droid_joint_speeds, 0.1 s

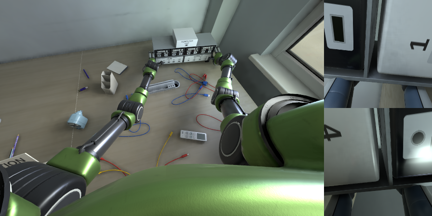R joints 35 47 45 32 -51 -41, 842 -603 823, 100 -7 0, -1 -3 100, 0, tips 0 -10 145, 12 6 146, -12 9 147. L joints -27 48 44 -21 -45 29, 887 -99 824, 99 -11 0, 0 -2 -100, 1, tips 0 11 145, 12 -6 146, -12 -9 147. Torso joints 409. Base. Head -12 62. Camera 105 -18 1395, 45 -10 -89, -21 -98 0

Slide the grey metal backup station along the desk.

[0.01, -0.11, 0.24, -0.03, -0.12, 0.06, 0.95, 0.000, 0.000, 0.000, 0.000, 0.010, 0.000, 0.000, 0.000, 0.000, -0.01, -0.13, 0.28, 0.04, -0.14, -0.06, 0.98, 0.000, 0.000, 0.000, 0.000, 0.000, 0.000, 0.000, 0.000, 0.000, 0.000, 0.000, 0.000, 0.00, 0.00, 0.00]
